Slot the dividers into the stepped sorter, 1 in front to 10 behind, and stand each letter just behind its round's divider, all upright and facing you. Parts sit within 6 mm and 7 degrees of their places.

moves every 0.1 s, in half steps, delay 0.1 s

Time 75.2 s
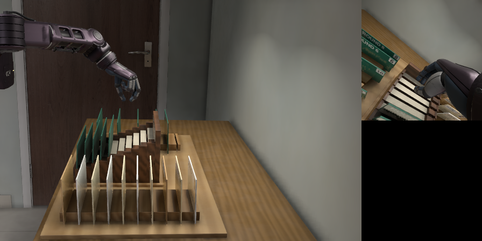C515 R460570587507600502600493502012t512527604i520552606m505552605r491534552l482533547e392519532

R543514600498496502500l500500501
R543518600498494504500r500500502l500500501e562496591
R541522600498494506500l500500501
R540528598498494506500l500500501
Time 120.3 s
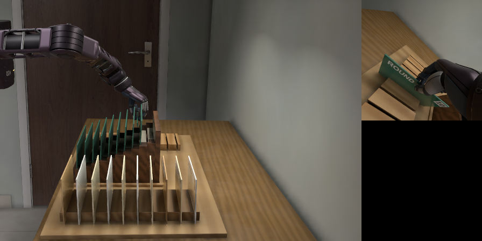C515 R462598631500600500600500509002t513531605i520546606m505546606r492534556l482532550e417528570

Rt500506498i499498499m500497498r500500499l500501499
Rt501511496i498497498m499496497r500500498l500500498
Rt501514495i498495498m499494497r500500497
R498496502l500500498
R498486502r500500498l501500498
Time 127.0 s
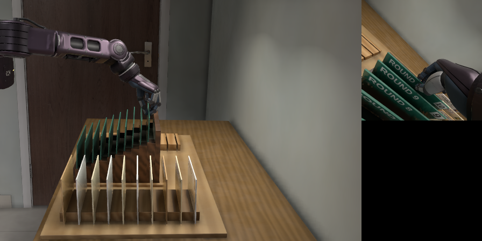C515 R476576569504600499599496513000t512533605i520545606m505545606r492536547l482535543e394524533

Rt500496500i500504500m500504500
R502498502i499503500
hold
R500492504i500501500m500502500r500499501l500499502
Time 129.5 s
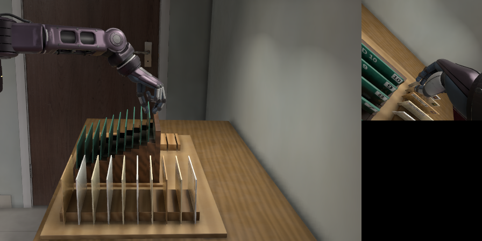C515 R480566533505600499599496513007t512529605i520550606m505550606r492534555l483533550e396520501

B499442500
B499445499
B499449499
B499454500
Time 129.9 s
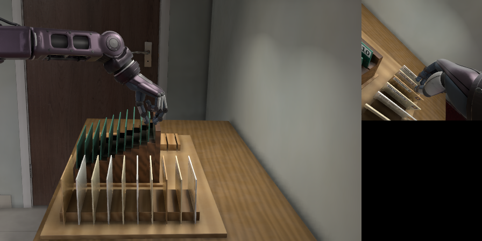C515 R482566508504600499599496513007t512529605i520550606m505550606r492534555l483533550e398520476

B499460500
B500468500
B500477500
B500486500
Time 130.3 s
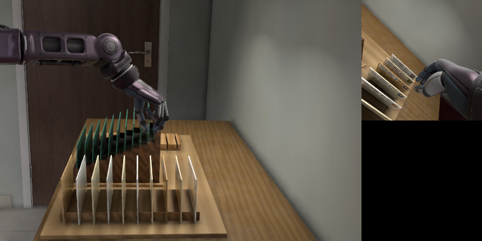C515 R483566492505600499599496513007t512529605i520550606m505550606r492534555l483533550e399520458

hold
hold
R498496504t500499500 B500500500
R496490502t500497500i500502500m500502500
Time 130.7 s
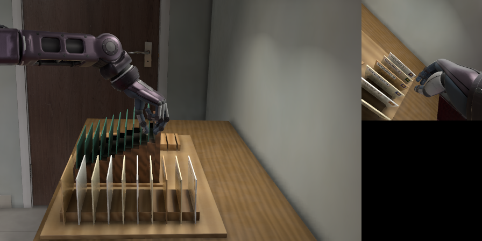C515 R483566490505600498599496513007t512529605i520550606m505550606r492534555l483533550e400520455

R492482500
R476472511
R459468526502502502500
R438488537502504506500
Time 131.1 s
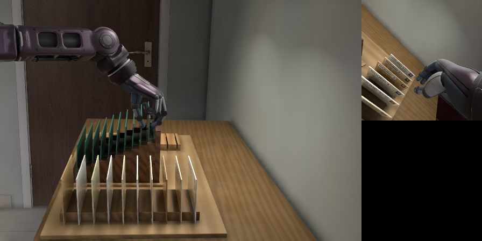C515 R481562491504600499599496513012t512527605i520551606m505551606r492534555l483533550e398519454

R424516541502506508500
R424544541500504506500
R432564537500502504500
R445580530
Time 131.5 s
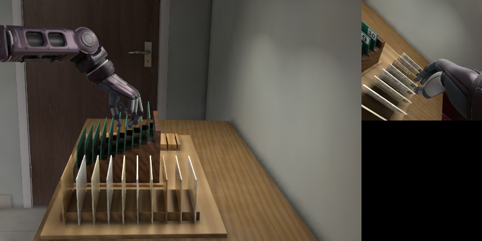C515 R468565498501600500600499510012t512526605i520551606m505552606r492534555l483533550e394519450

R455588524e498526492
R469580517
R480568511
R490550504
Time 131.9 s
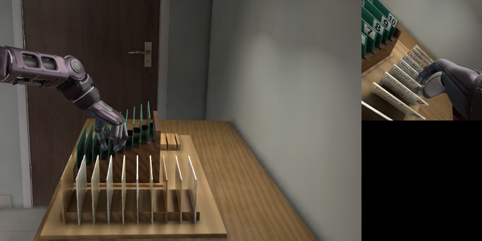C515 R458584503500600500600500510012t512526605i520552606m505552606r492534555l483533550e394524449

R496530502
R498512502
hold
hold
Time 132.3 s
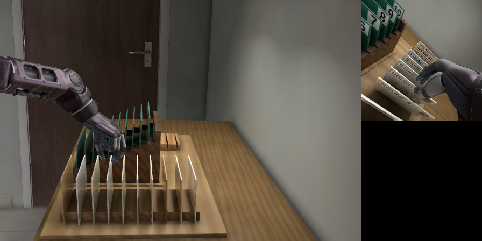C515 R457589504500600500600500510012t512526605i520551606m505552606r492534555l483533550e395528449

R498506500
R500516498
R500526498
R498528502t501506500i500494500m500494500
R498522502
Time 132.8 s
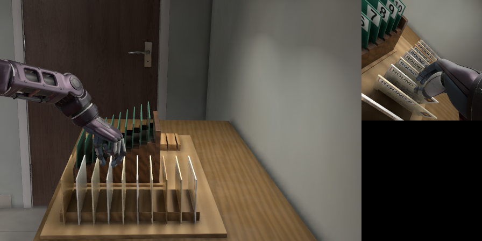C515 R457592503500600500600500510012t512526605i520552606m505552606r492534555l483533550e395529449

R498512502t500506500i500494500m500494500
R500506502t500506500i500494500m500494500
Rt500504500
Rt501505498i499497498m500498498
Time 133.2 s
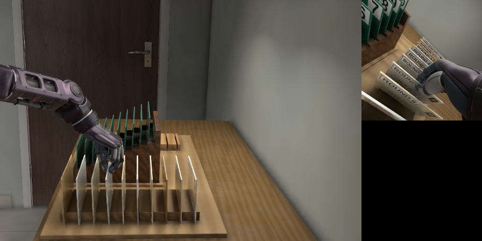C515 R457596503500600500600500510001t512532605i520545606m505545606r492534555l483533550e396530449

Rt501511496i498496498m500497497r500500498l500500498
Rt502515494i498495497m500495496
R498498502t502513495r500500497
R498488502t502513495i499493497m499493497l501500498
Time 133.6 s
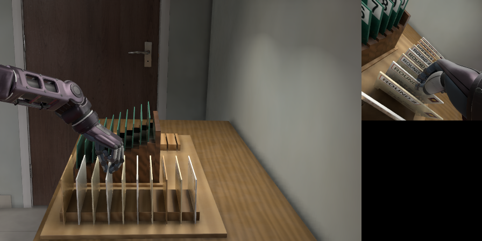C515 R458596503500600500600500510000t513533605i520545606m505545605r492534554l482533549e396530449

R498472502r499500498
R498446502r499500498l500500498
R496422506500500498500
R493404518r500500498l500500498e490460498
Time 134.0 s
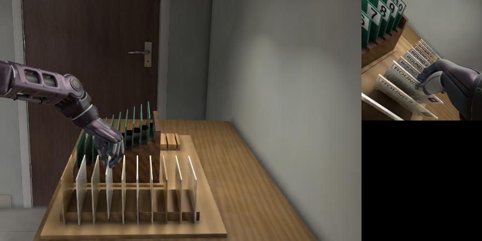C515 R457590503500600500600500510000t513533604i520544605m505544605r492534551l483533547e395528449

R489392531500500496500e496448508
R484390545500500494500r500501498l500501498
R480398555500500494500
R475406567500500494500
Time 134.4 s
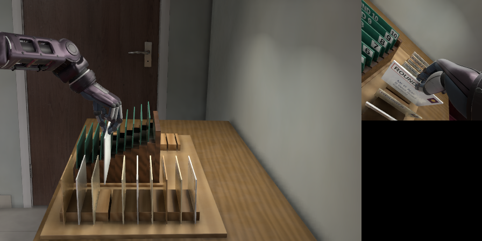C515 R456572507502600500600498510000t513533604i520544605m505544605r492534549l482533545e394519450

R469416577e518436541
R460432590500500498500r500501499l500501499e515414557
R456450598e513408569
R453468602e514412581
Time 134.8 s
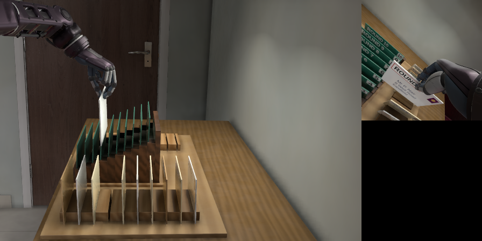C515 R450552524506600500599494510000t513533604i520544605m505544605r492535548l482534544e397505459

R451484606e516424591
R449496608e511428604
R451506608e513444610
R451516608e519464609
